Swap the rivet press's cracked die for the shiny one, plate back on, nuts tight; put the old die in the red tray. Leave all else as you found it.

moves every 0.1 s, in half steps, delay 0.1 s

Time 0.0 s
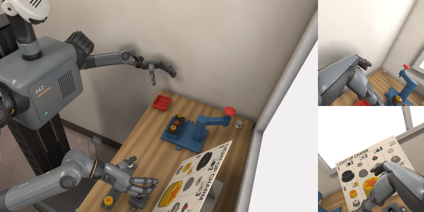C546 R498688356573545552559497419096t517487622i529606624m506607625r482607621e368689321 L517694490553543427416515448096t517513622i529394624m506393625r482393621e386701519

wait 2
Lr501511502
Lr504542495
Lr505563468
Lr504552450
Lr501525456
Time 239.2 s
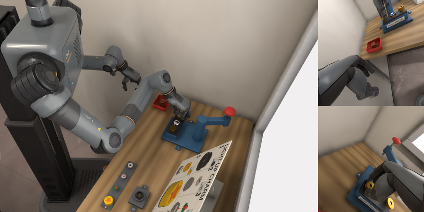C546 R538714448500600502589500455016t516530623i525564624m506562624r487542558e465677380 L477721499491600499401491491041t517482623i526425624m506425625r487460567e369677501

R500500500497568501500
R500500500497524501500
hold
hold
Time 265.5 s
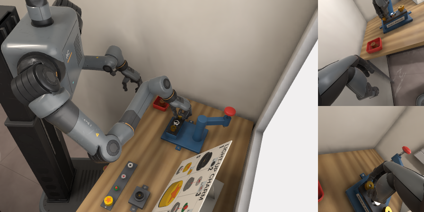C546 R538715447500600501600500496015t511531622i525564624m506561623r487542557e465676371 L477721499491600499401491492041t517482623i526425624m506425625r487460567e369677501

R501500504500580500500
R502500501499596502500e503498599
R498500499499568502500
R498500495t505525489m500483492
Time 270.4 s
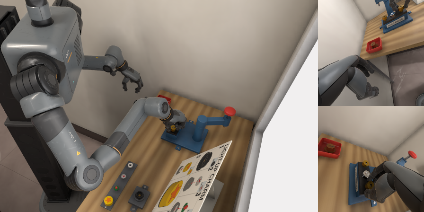C546 R529715428499600500592500539021t517528623i525567624m506565625r487540567e454674346 L477721499491600499401491491041t517482623i526425624m506425625r487460567e369677501

Rt504532487i499482494m500485493
R501498498498506499500r500500497
Rt507531488i499483494m500485494r500500497
Rr500500497
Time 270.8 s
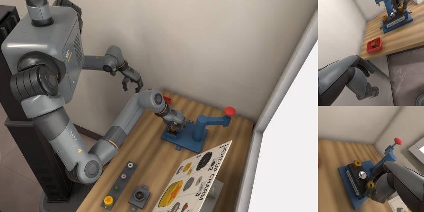C546 R529715428500600500600500507016t514530623i525564625m506563624r487540564e451679353 L477721499491600499401491491041t517482623i526425624m506425625r487460567e369677501

R500498500500508500500r500500497
R500498500500546500500e504518542
R502500501502590501500r500500497
R502500501500614500500t506528489i499484495m500488495
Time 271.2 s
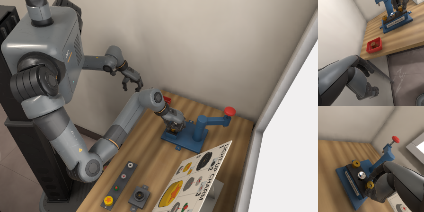C546 R529715428500600500600500501016t515530623i525564625m506563624r487540560e452681357 L477721499491600499401491491041t517482623i526425624m506425625r487460567e369677501

R502498501500612500500t506523492i499487496m500490496r500501498e513514619
R502498501500572500500t507527490i499485495m500489495
Rt508530488i499484494m500486494r500501499
R499498497500504500500t508531487i499484494m500485493r500501499
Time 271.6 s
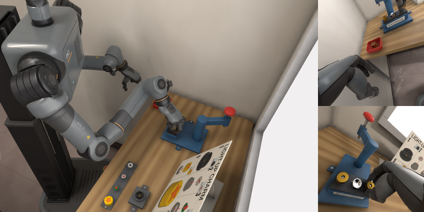C546 R529715429500600501571500430017t514530623i525563625m506564625r487541558e453685378 L477721499491600499401491491041t517482623i526425624m506425625r487460567e369677501

Rt509532487r500501499
Rt507524491i499488496m500488495
Rt502508498i500496499m500496499
R501496498t500499500i500501500m500501500r500499501
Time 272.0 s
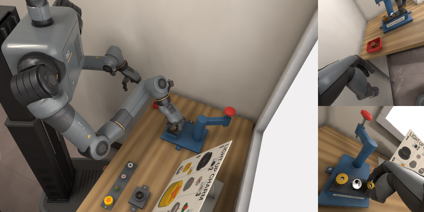C546 R529715429501600500570500428017t514530623i525563625m506564624r486542557e454685379 L477721499491600499401491491041t517482623i526425624m506425625r487460567e369677501

R501492498t500499500i500501500
R498488499500494500500t500499500i500502500m500502500
R500486500500456500500t501499500i500502500m500503500
R500488500498414499500t501495500i501506500m500506500r500500501e494490409
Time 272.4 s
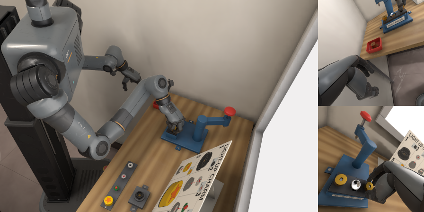C546 R529714429501600500571500430022t513527623i525565625m506565625r487541558e454685379 L477721499491600499401491491041t517482623i526425624m506425625r487460567e369677501

R497494497498390499500t502495500r500499505e492478383
R497498497500382500500t502497500r500499505
R498500499500378500500i500501500r500499506
R498500499500378500500r500500505e515434397
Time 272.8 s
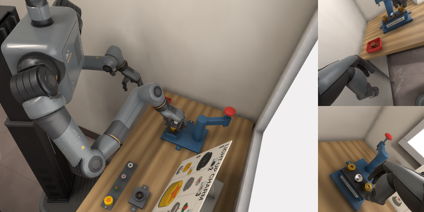C546 R529712428500600500600500495031t515522623i526571625m506571625r487540561e452681357 L477721499491600499401491492041t517482623i526425624m506425625r487460567e369677501

R499504497500378500500
R499508496502386501500
R502506494504428501500
hold
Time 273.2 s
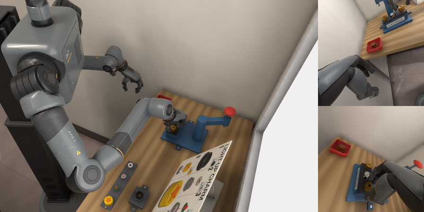C546 R529713428500600499568501574031t516522623i526571625m506571625r487540566e458665339 L477721499491600499401491491041t517482623i526425624m506425625r487460567e369677501

R499500502502496501500
R497498501
Rt501503500i500497500m500497500
R502504501t501505500i499494500m500495500
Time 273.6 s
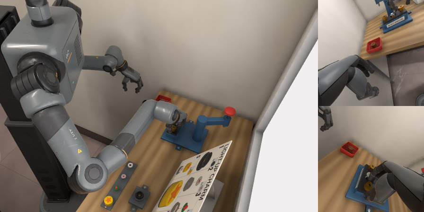C546 R529713428500600500559500581031t516522623i526571625m506571625r487540566e460662338 L477721499491600499401491491041t517482623i526425624m506425625r487460567e369677501

R501510503m500495500
R501508504t500504500i500497500m500495500
R499504502t500503500i500500499m500495500
R500502500t500499500i500501500m500495500
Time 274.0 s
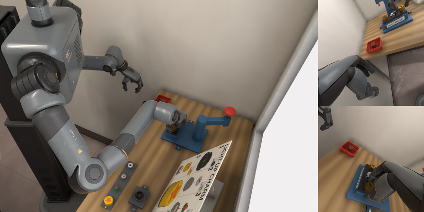C546 R529714428500600500559499581022t517527623i525566625m506566625r487540566e460663338 L477721499491600499401491491041t517482623i526425624m506425625r487460567e369677501

R500502500500508500500t500501500i500498500m500499500
R498502499500546500500t501512496i499492498m500494497r500500499
R497502501499590502500t503525492i499486496m500489495r500500497
R497500501500614500500t504532487i499483494m500484492
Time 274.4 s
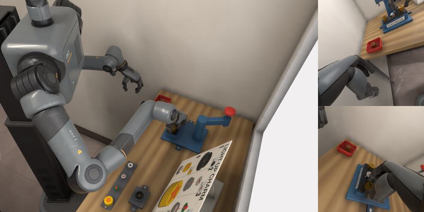C546 R529715428500600500569500572020t516528623i525565625m506564625r487540566e457666339 L477721499491600499401491491041t517482623i526425624m506425625r487460567e369677501

R500498500501612498500t505530488r500500497
R501498498499574497500m500482492r500500497
R501498496498530499500t510529488
Rt512529488r500500497
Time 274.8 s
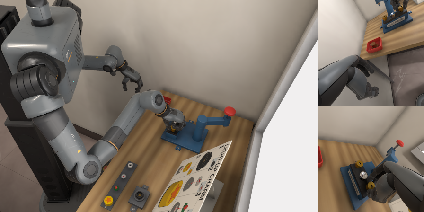C546 R529715429500600501599500510015t511531622i525562624m506564625r487540562e451680354 L477721499491600499401491491041t517482623i526425624m506425625r487460567e369677501

Rm500482491
Rt510523492i499490497m500486494
R499496496t503508498i500496499m500495498r500500501
Rt499500500i500501500m500501500
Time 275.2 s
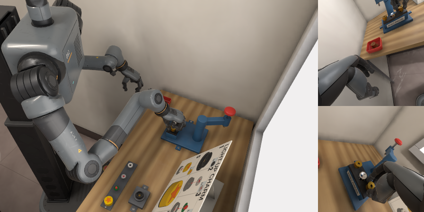C546 R529715429500600500600500508015t512531622i525562624m506564625r487540560e451680354 L477721499491600499401491491041t517482623i526425624m506425625r487460567e369677501

R499494496t499499500m500501500
R500488494t500498500i500501500m500501500
R501468496t500498500i500501500m500501500
R499446496t501494500i500504499m500505499r500500501
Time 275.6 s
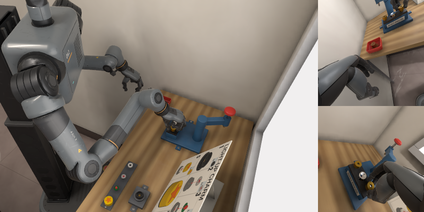C546 R529714429500600500600500507020t511529623i525566625m506567625r487540561e451680354 L477721499491600499401491491041t517482623i526425624m506425625r487460567e369677501

R491438490501496496500t503489501i501511500m500510500r500500503
R480440478501490490500t504484501i502516501m500514500r500500504e492486463
R463442455502480482500t504482501i502518501m500516500r500500504
R447440435503472473500t503486500i501513500m500513499r500500503
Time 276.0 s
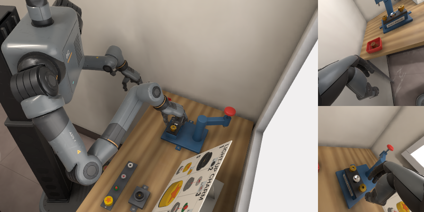C546 R527702426504600501599496510040t513519623i526576625m506576625r487540563e451678351 L477721499491600499401491492041t517482623i526425624m506425625r487460567e369677501

R437444427502470471500
R440448435503472473500m500503500
R460466458502480482500
R481484483501488490500
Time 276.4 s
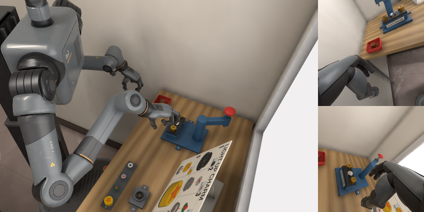C546 R516690412523597505593476530066t516505623i527588625m506589624r487540566e432670330 L477721499491600499401491492041t517482623i526425624m506425625r487460567e369677501

R491488501500492494500e451538530
R494488498499494496500e413602603
R495494485e410598617
R495500485e452546566
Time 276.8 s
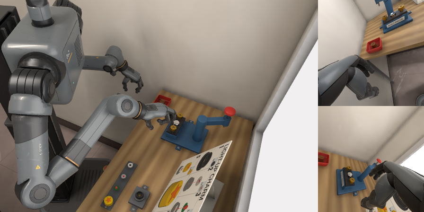C546 R513686410528596508588471537067t516505623i527589625m506589625r487540566e419677336 L478721499491600499401491491041t517482623i526425624m506425625r487460567e369677501

hold
hold
hold
hold
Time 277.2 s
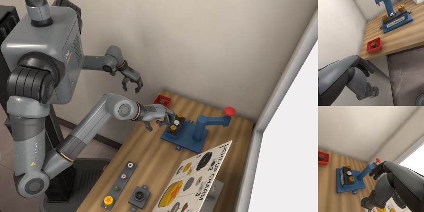C546 R512686408528596508588471537067t516505623i527589625m506589625r487540566e413683344 L477721499491600499401491491041t517482623i526425624m506425625r487460567e369677501

hold
Re491512520
R500500500
hold
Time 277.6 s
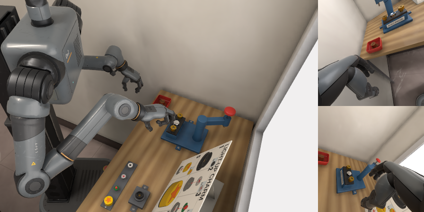C546 R512686408528596508588471537067t516505623i527589625m506589625r487540566e412684346 L477721499491600499401491491041t517482623i526425624m506425625r487460567e369677501

hold
hold
hold
hold
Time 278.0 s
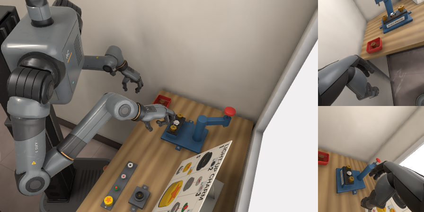C546 R512686408528596508588471537067t516505623i527589625m506589625r487540566e412684347 L477721499491600499401491491041t517482623i526425624m506425625r487460567e369677501

hold
hold
hold
hold
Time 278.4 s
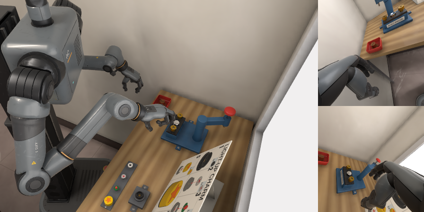C546 R512686408528596508588471537067t516505623i527589625m506589625r487540566e412684347 L477721499491600499401491491041t517482623i526425624m506425625r487460567e369677501

done
